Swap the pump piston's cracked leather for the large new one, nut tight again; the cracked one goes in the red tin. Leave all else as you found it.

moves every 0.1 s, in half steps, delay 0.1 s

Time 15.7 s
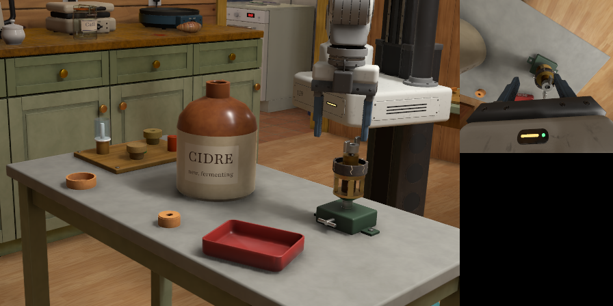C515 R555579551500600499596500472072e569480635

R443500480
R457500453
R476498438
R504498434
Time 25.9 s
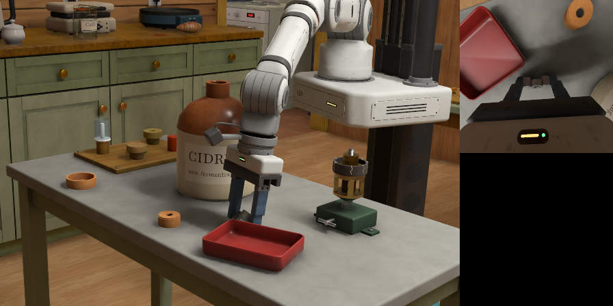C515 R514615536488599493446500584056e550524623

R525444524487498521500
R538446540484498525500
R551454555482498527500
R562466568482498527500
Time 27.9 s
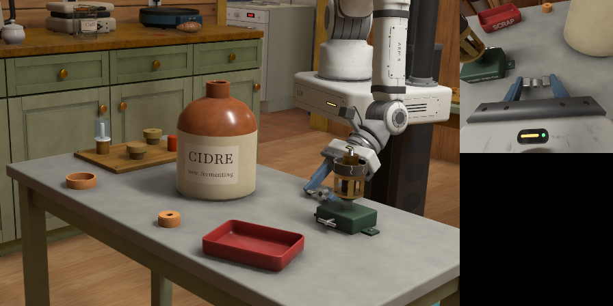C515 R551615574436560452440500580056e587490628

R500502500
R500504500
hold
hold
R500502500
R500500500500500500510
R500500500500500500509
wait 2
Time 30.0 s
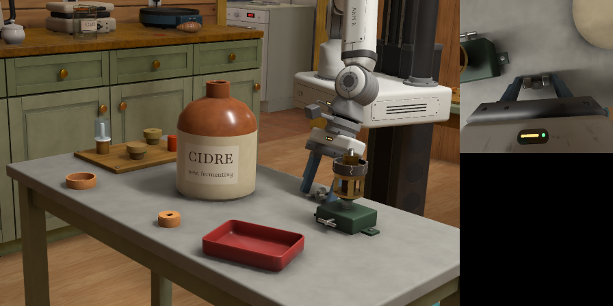C515 R551616574472594479440500580065e574480634

R504502502520500473500
R504502502522500471500
R504502502524498469500
R504502502524500467500
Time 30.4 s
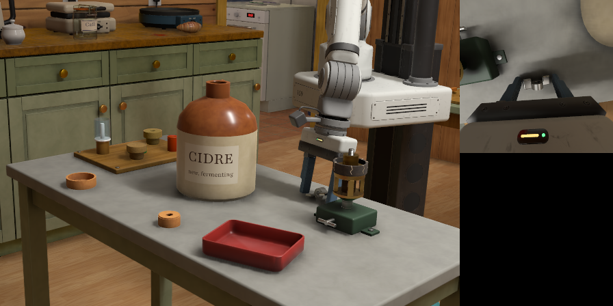C515 R551616574490599493440499580065e568482634

R504502502522500467500
R504502502522500467500
R502500502524500469500
R502500502524500469500
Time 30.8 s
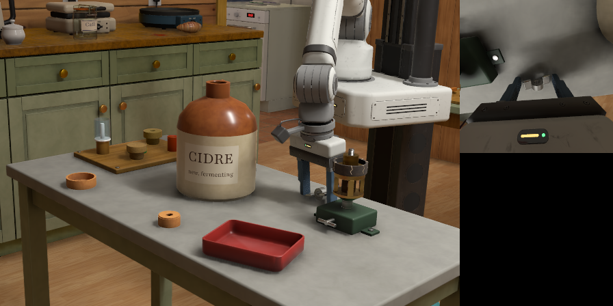C515 R551616574513599509440500580065e561489632

R502502502524500469500
R502502502522500471500
R502500502515500481500
hold
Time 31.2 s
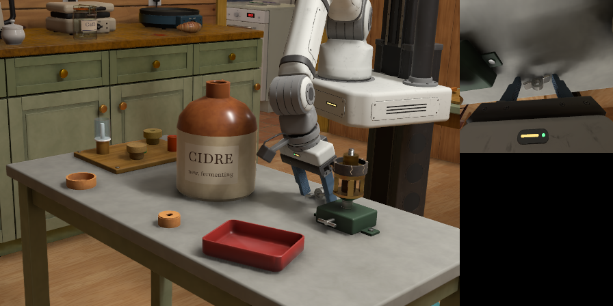C515 R552616574532591524440500580065e555500628

hold
hold
hold
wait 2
R502498502486500505500
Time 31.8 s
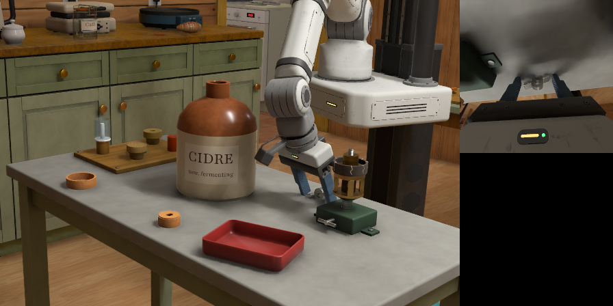C515 R552616575534591525440500580065e554502627

R504496504471500508500
R504496502463502512500
R502500500465504512500
R500502500477502509500
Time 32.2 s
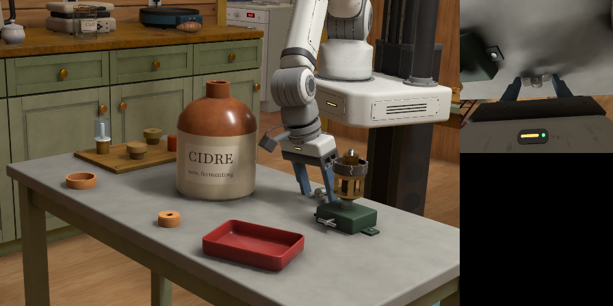C515 R552615575528596507441512580065e555492631

hold
hold
R500504498500500498487
hold
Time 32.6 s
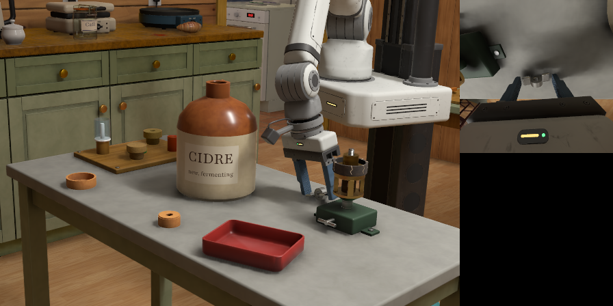C515 R552615575525597501440515579065e556487634

hold
hold
hold
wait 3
R500496498498502504500
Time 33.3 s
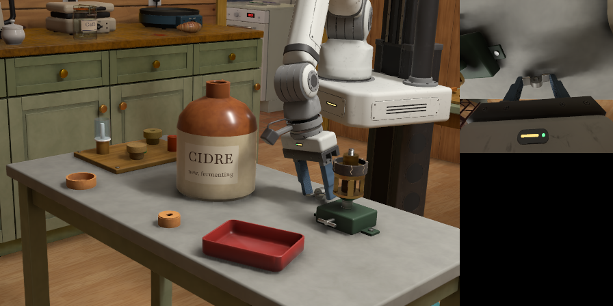C515 R552615575525597500441515579056e556488634

R500490498494502508500
R500488498489504517500
R498490500484504527500
R498494500482506535500
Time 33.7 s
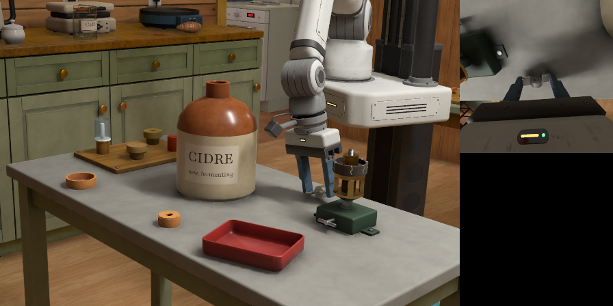C515 R552614575517598495441515579056e558484635

R498496500480504535500
R498496498482504531500
R498496498484504527500
R498498498487504523500
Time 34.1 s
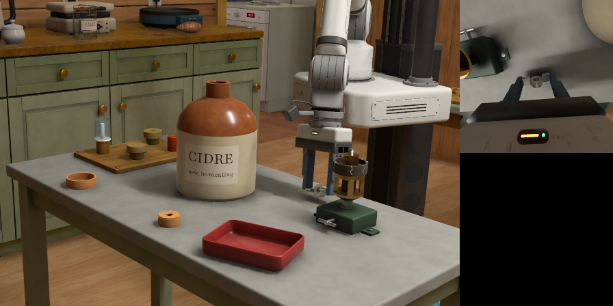C515 R551613575494598482440511580056e565478637

R498498500489502521500
R498498500489502519500
R498498498489502519500
R498498498489502519500
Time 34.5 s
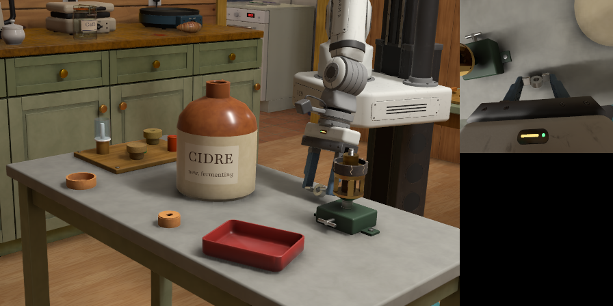C515 R551613575480594474440509580056e570477637

R498498498487502521500
R498498498487502523500
R498496496484502525500
R498498496482504529500
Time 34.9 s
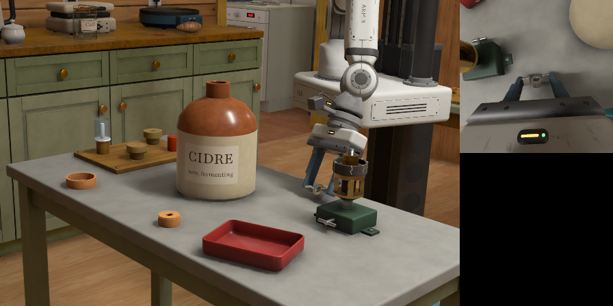C515 R551613575467589468440507580056e575477636

R500498496478502533500
R500498496478502535500
R500498496478502533500
R500500498480502533500
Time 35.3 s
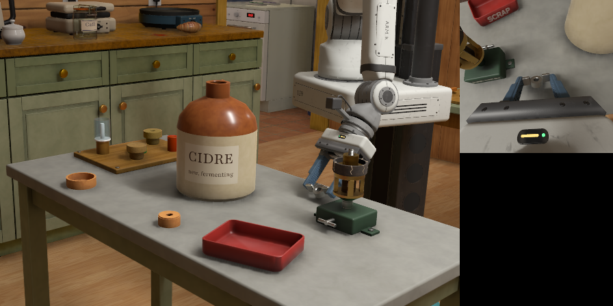C515 R551613574446572456440504580056e582481633

R500502500480500535500
R498504500480500535500
R500506500482500529500
R500508500489500517500
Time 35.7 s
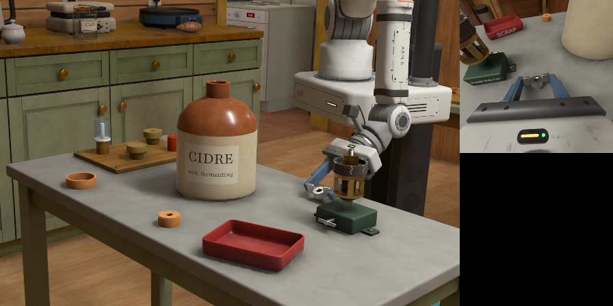C515 R550613574431551448440500580056e588491628

R500508500
hold
hold
R500500500
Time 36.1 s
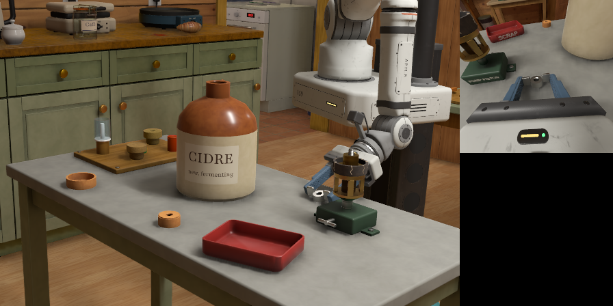C515 R550615574429545446440500580056e590496625

hold
hold
R500502500
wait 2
R500502500500500500511
hold
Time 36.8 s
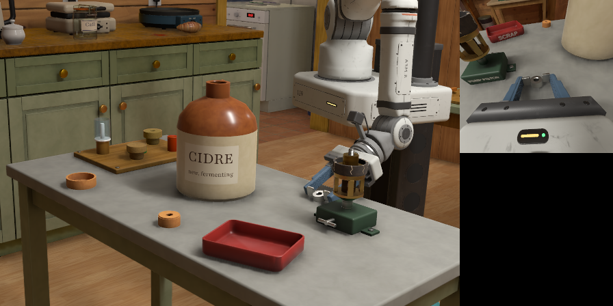C515 R550615574429545446440500580056e590496625

hold
hold
hold
hold
hold
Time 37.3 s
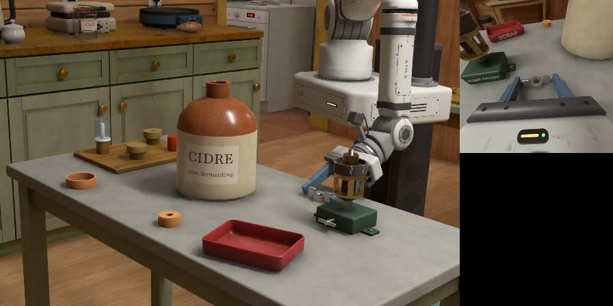C515 R550615574429545446440500580067e590497625

hold
R500480500
R500460500
R502440498502498496500
R506430492506494494481
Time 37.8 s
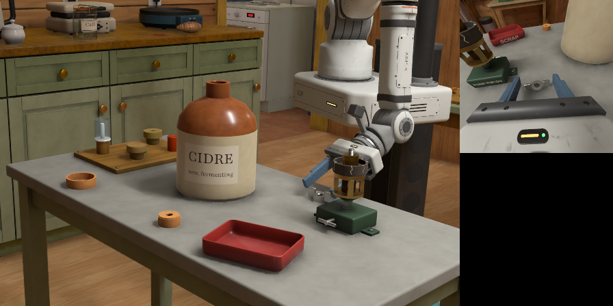C515 R550611574429545446440500580067e590493627

R511412477506490492500
R518404465508488493500
R525402451509488491500
R532406444509488491500
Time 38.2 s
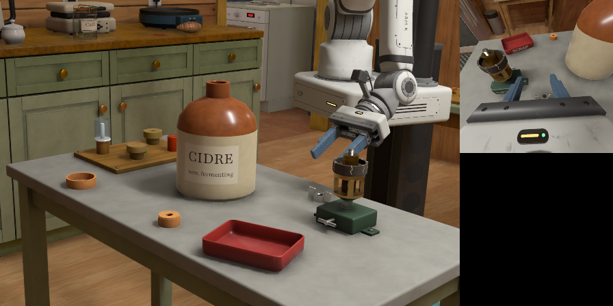C515 R553592568436552444434499575052e589477636

R534410436509488491500
R534422430511488491500
R527452422513484489500
R519486419513482489500
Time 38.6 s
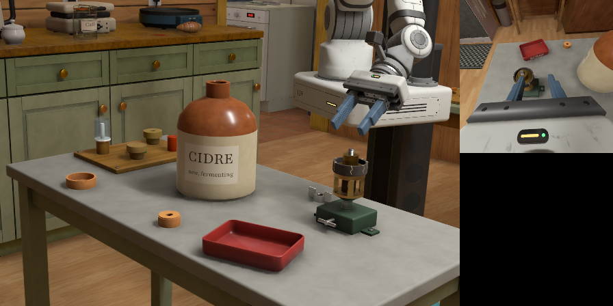C515 R560575554445560443428500569048e589466646

R506516440511486491500
R498530468506490494500
R495524490
hold
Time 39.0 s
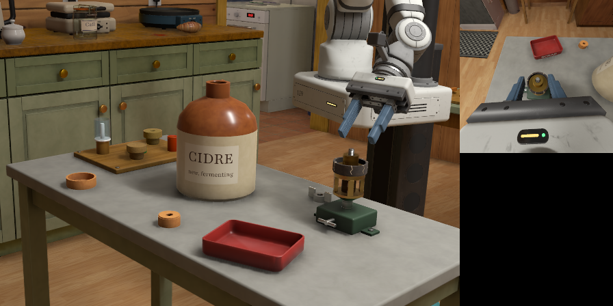C515 R561578544454567442422500562048e586469642

hold
R502500500
hold
hold
hold
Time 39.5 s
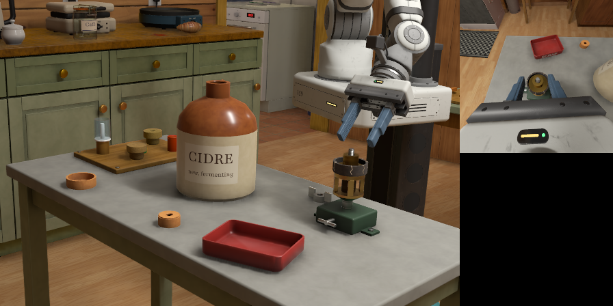C515 R561579543454567442422500562048e586470642

hold
R492516494500500500491
R487532487
R489538487
R494530494
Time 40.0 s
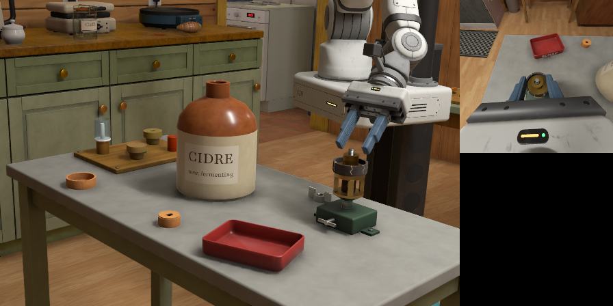C515 R560583542454567442422500562039e585473640

R498516500
hold
hold
R500498500500500500480
hold
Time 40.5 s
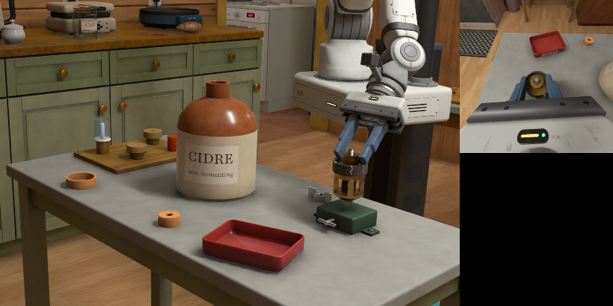C515 R559586542454567442422500562039e585475637

hold
hold
hold
hold
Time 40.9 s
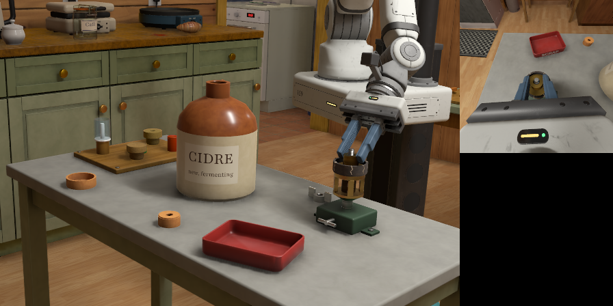C515 R559586541454567442422500562026e585475637

R502498500
R500488500
R500476500
R500460500
R502452502
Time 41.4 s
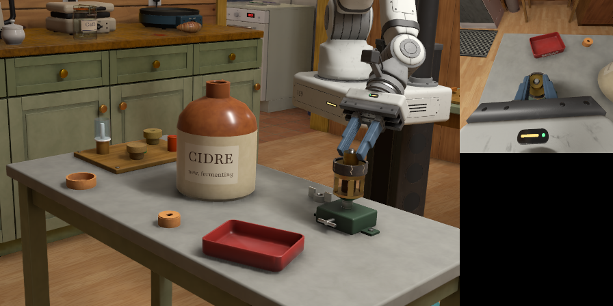C515 R559584541454567442422500562026e585474638

R500450502
R500458500
R500476500
R500492500
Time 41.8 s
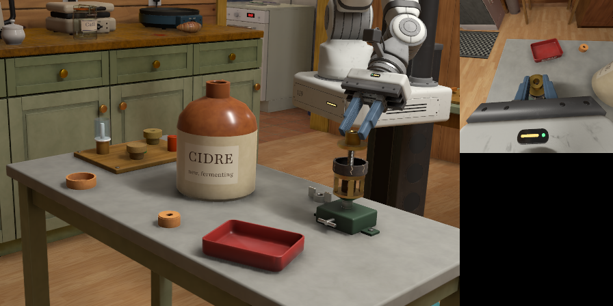C515 R559575542454567442422500562026e585469643

R500498500
hold
R500494502
R494478504500502500500
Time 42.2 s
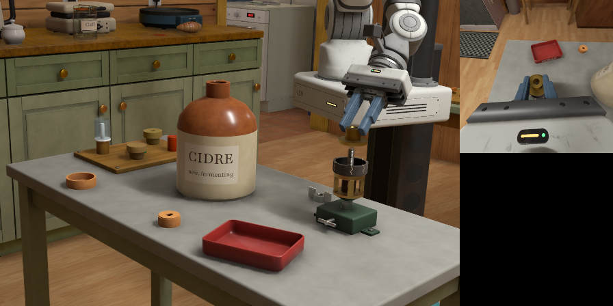C515 R559573541454567442422500562026e585468643

R483462509500504500500
R457480519500508500500
R432518530500510500500
R422554533500508500500
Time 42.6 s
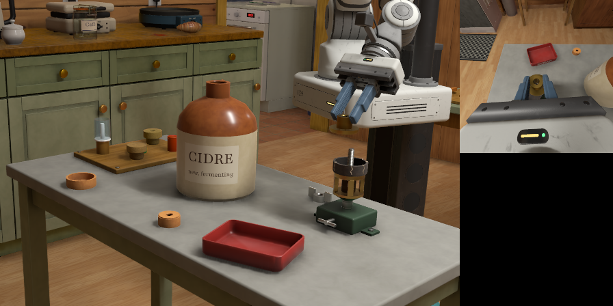C515 R553570544452567444424500565026e583466646

R426572533500506500500
R436582530500506500500
R440588526500506500500
R448592523500506500500
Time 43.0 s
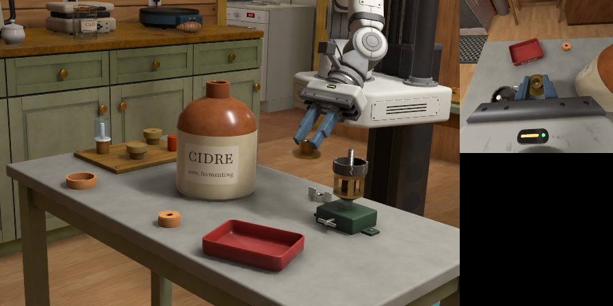C515 R539585551449567446427500569026e576470642

R457594521500506500500
R471586514
R484576507500504502500
R494558502
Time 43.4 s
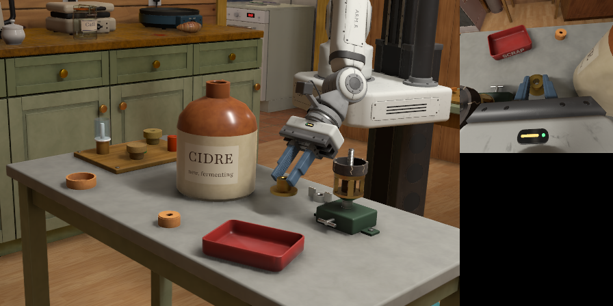C515 R531603554447567448430500571026e570482634

R500544500
R502528500
R502516500
hold
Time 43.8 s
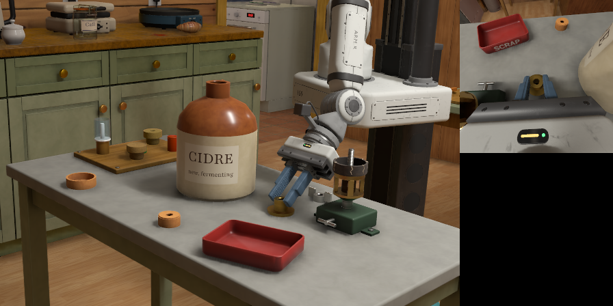C515 R530612554446567449431500572026e569490629

hold
R500504502
hold
R500500500500500500500
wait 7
R500498500500500500510
R500500500
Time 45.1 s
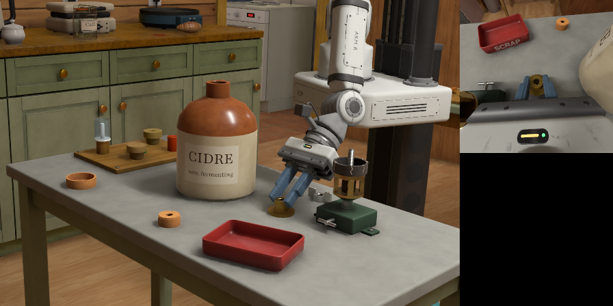C515 R530612554446566448431500572026e569490629

hold
hold
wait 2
R500488502500500498540
R500474502500500498540
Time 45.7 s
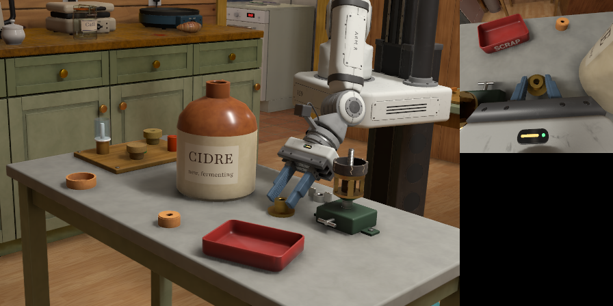C515 R530612554446566448431500572036e569490629

R502456502500500500540
R506442500500498502540
R514422499498496502535
R524404498498494502500
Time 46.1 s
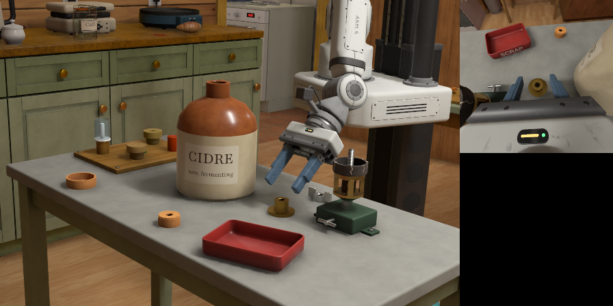C515 R531602554447566448430500571060e570484633

R540398497498496502500
R557404494498496504500
R573416491498496504500
R583428489498494504500
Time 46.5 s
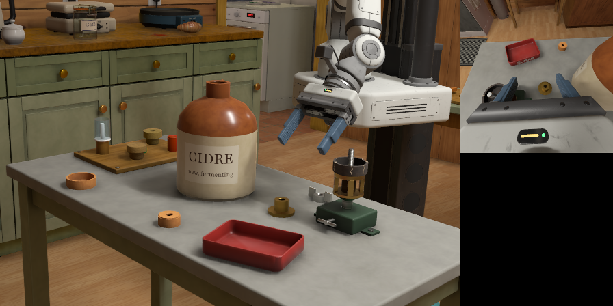C515 R540582553447564445427500569081e575471642

R591450482496494502500
R592476472496492504500
R565522460496492504500
R531560454496492504500
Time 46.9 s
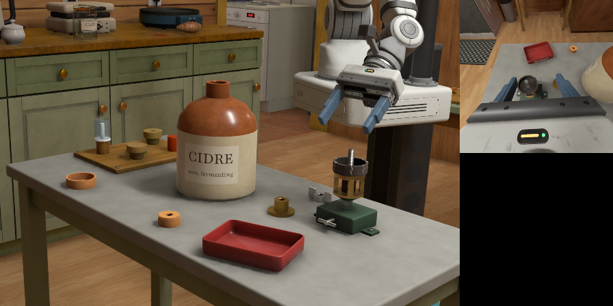C515 R556573550448562441425500566081e585466646

R502572462
R494560474498496502491
R493538488
R496526496
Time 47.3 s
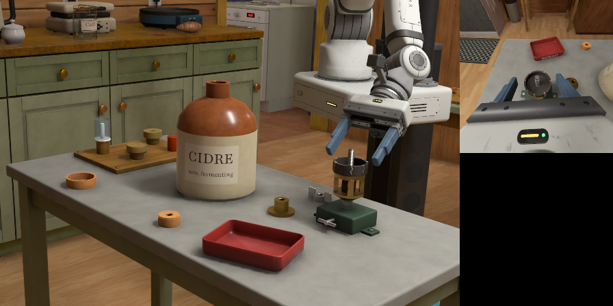C515 R560587542449560438422499563079e587476637

hold
R500504502
hold
R500502500500500500480
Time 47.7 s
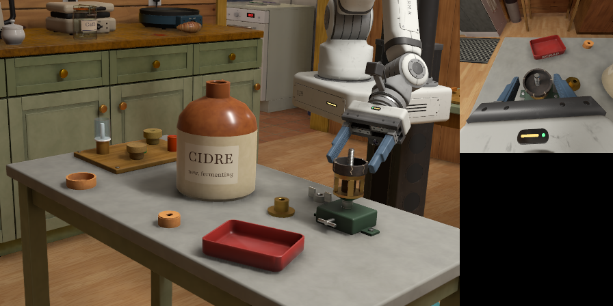C515 R559589542450559437422500562072e587479635

hold
hold
hold
hold
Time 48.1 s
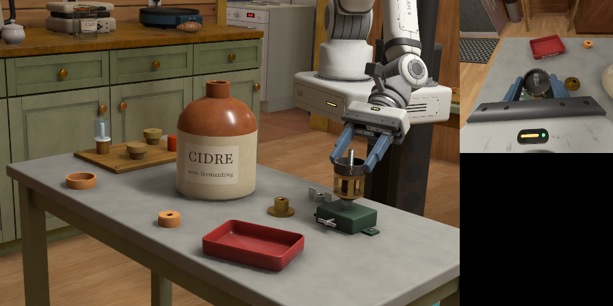C515 R559589542449559437422499563056e587479635

hold
R502490500
R502478500
R502464500
R502454500
R500448500
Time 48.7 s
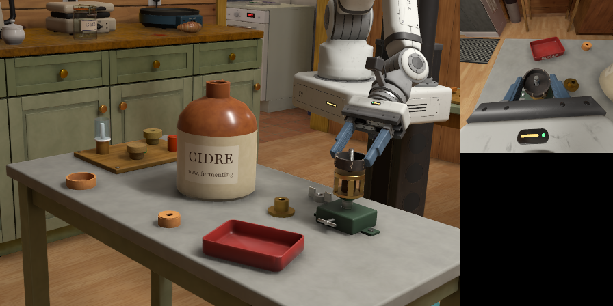C515 R559586542449559437422499563056e586476636

R498444498
R487442487500498500500
R470446474500494500500
R445476454500492500500
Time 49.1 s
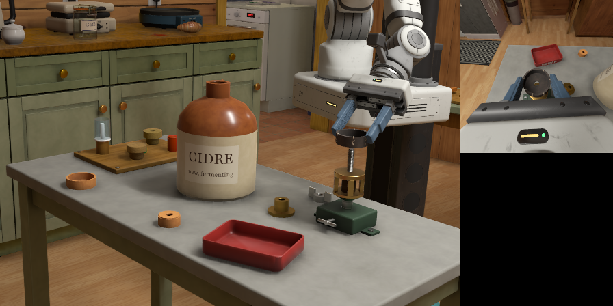C515 R559576541450559437422500562056e586470641

R424508439500492500500
R416538431500492500500
R418550433498492500500
R424556437498492500500
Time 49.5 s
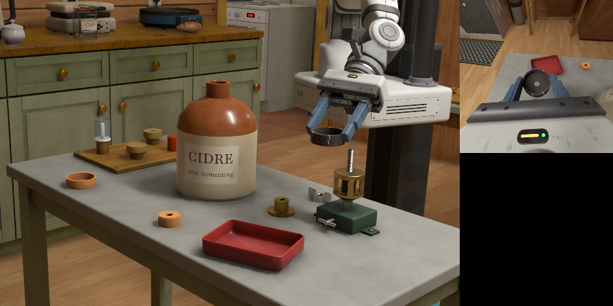C515 R547573531453560435419499558056e577476637

R424560437500494500500
R426566437500494500500
R428568439500494500500
R433570446500494500500
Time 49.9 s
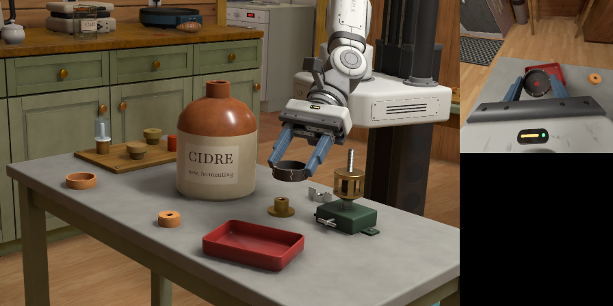C515 R529587517457560432416500554056e567492628

R443568452498494500500
R462560468498494500500
R481544481
R495524492
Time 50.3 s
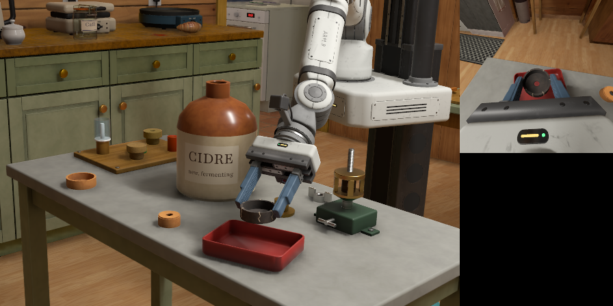C515 R517600507460560430413500550056e559511623

hold
hold
hold
hold
